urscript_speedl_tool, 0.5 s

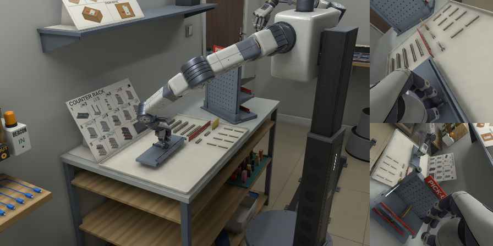R 411 323 2011, -13 98 15, -78 -1 -63, 13, tips 15 32 124, 23 61 125, 6 61 125, -10 40 66, -22 39 59. L -106 736 1436, 0 100 0, -50 0 -87, 5, tips 16 -35 124, 24 -56 125, 4 -55 124, -10 -43 56, -20 -38 54. Base. Camera 791, -1 40 92, 100 2 0

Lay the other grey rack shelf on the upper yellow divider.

speedl(in_tool([0.000, 0.000, 0.000, 0.00, 0.00, 0.00]), a=5) # right
rq_move(220) # right
set_thumb([0.000, 0.000, 0.000]) # right
set_index([0.000, 0.000, 0.000]) # right
set_middle([0.000, 0.000, 0.000]) # right
set_ring([0.000, 0.000, 0.000]) # right
set_little([0.000, 0.000, 0.000]) # right
speedl(in_tool([0.001, -0.003, -0.053, 0.01, 0.02, -0.13]), a=5) # left
rq_move(255) # left
set_thumb([0.000, 0.000, 0.000]) # left
set_index([0.000, 0.000, 0.000]) # left
set_middle([0.000, 0.000, 0.000]) # left
set_ring([0.000, 0.000, 0.000]) # left
set_little([0.000, 0.000, 0.000]) # left
set_base([0.000, 0.000, 0.000])
